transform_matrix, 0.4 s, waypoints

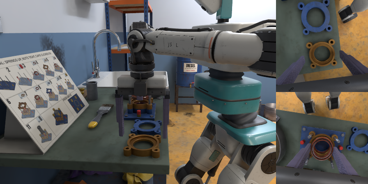R 401 -39 81, 0 0 -100, 31 95 0, 72. L 459 245 51, 1 1 -100, -94 35 0, 115. Base. Camera 584 796 331, -19 -94 -27, -98 21 -2
right matrix: -0.951 0.308 -0.002 0.401 0.308 0.951 0.001 -0.039 0.002 0.001 -1.000 0.081; gripper: 0.072
left matrix: -0.347 -0.938 0.006 0.459 -0.938 0.347 0.008 0.245 -0.009 -0.003 -1.000 0.051; gripper: 0.115
base: 0.000 0.000 0.000

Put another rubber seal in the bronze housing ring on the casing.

right matrix: -0.951 0.308 -0.002 0.401 0.308 0.951 0.001 -0.039 0.002 0.001 -1.000 0.072
left matrix: -0.347 -0.938 0.003 0.459 -0.938 0.347 -0.004 0.246 0.003 -0.005 -1.000 0.035
